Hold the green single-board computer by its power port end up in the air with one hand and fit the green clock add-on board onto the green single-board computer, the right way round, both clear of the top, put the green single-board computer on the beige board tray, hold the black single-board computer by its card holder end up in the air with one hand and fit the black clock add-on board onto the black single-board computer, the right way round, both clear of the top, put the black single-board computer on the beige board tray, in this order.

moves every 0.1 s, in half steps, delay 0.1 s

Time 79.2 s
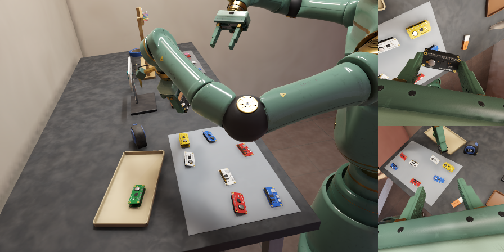C532 R523569481457562434416498554060e605556555 L486599436517591538532459585063e523571364

L430544426472478512500
L430544426472480512500
L431544427472480512500
L431544427474478514500
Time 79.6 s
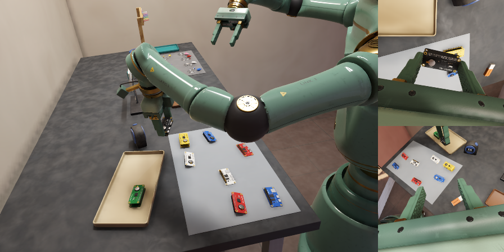C532 R523568482457562434416499554060e605556556 L471609420505598520520479596063e523570364

L440546435476480513500
L455552449480486509500
L472558471489492506500
R503500500 L490562490496496504500
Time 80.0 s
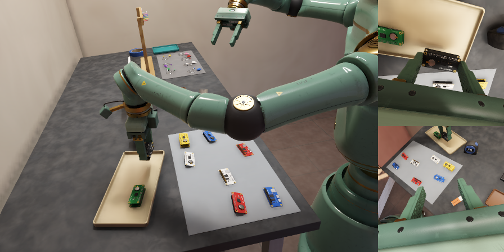C532 R523568482457562434416499554060e605556556 L458619406496600503507498600063e522572368

L500554500
L502538504
L500520503
L501510501
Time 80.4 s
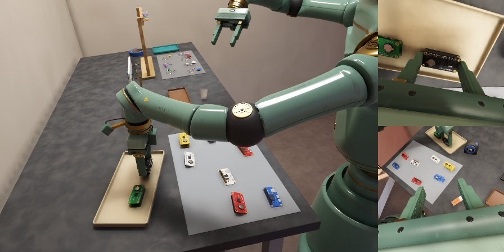C532 R524568482457562434416499554060e605556556 L457631404495600500506500600063e523577369

L501504499
hold
hold
hold
hold
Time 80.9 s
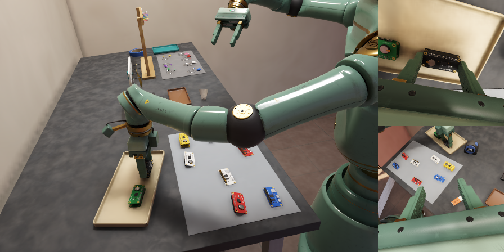C532 R524568482457562434416499554060e606556556 L457632405494600501506500600063e523578369

hold
R499498499
hold
hold
L500500500500500500500
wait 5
R501500499
hold
hold
L500498500500500500514
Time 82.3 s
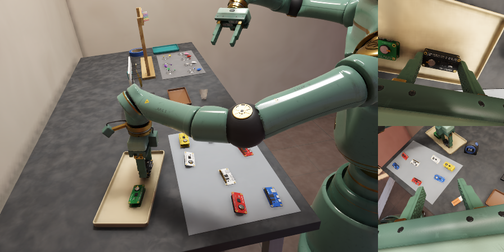C532 R524568482457562434416499554060e605556556 L457632405494600501506500600063e523578369

hold
hold
hold
L501496499
L501486499
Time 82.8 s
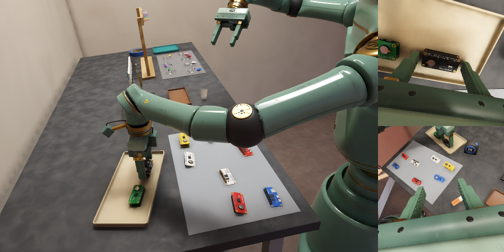C532 R523568482457562434416499554060e605556556 L457632405494600501506500600077e523578369

L504470496
L512448487
L522430477
L533418462
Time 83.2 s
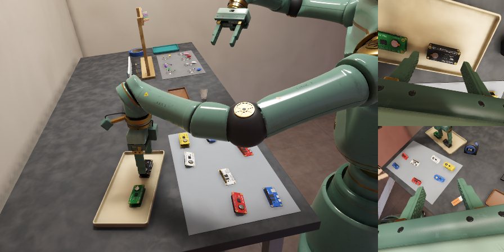C532 R523568482457562434416499554060e605556556 L458624403494600501506500600077e523575366

L540422458499500499500
L534438464
L522460477
L510480490
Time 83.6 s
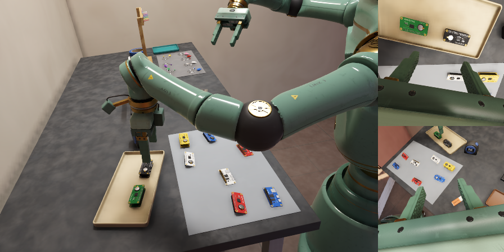C532 R524568482457562434416499554060e605556556 L465609395494600500506500600077e526569354

hold
hold
hold
hold
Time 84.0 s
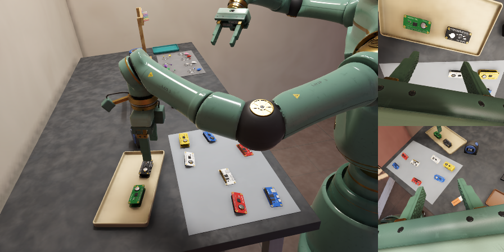C532 R523568482457562434416499554060e605556556 L466608394494600500506500600077e527567353

hold
hold
hold
hold
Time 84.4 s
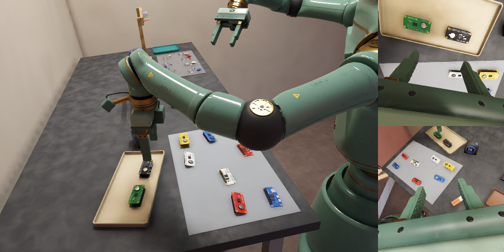C532 R523568482457562434416499554060e605556556 L466608394495600500506500600077e527567353

hold
hold
hold
hold
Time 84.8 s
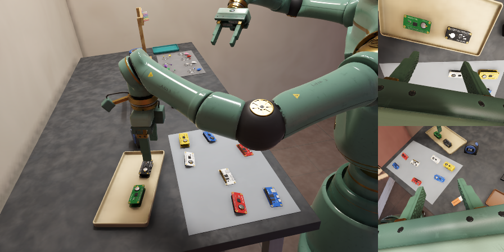C532 R523568482457562434416499554060e605556556 L466608394495600500506500600077e527567353

done
